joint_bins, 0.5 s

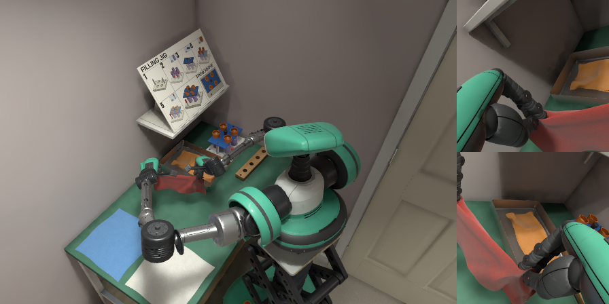R joints 94 -5 -88 95 43 -107 119, 441 163 182, 19 14 -97, 91 -39 12, 0, tips 13 38 124, 25 47 125, 5 50 126, -10 43 56, -22 42 51. L joints -33 105 29 107 114 -18 -13, 560 292 179, 27 -24 -93, -85 40 -35, 0, tips 11 -47 120, 24 -47 124, 5 -60 123, -10 -43 56, -22 -42 51. Torso joints 240. Base. Camera -395 659 1273, 56 -44 -70, -61 -79 1

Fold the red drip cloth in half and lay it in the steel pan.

140 120 118 121 144 123 151 0 128 128 128 128 128 128 128 128 128 128 128 128 128 128 128 86 132 170 114 175 126 69 0 128 128 128 128 128 128 128 128 128 128 128 128 128 128 128 129 128 128 128
